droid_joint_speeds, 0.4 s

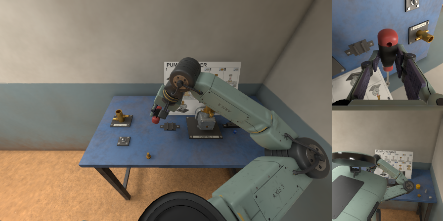R joints 50 87 -59 132 -80 88 -99, 589 168 159, 19 42 -89, -9 91 41, 32. Torso joints 598. Base. Camera 235 24 533, 70 21 -69, 29 -96 0

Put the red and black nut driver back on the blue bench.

[-0.46, 0.23, -0.50, 0.21, -0.51, 0.01, -0.28, 0.82, -0.001, 0.000, 0.000, 0.000]
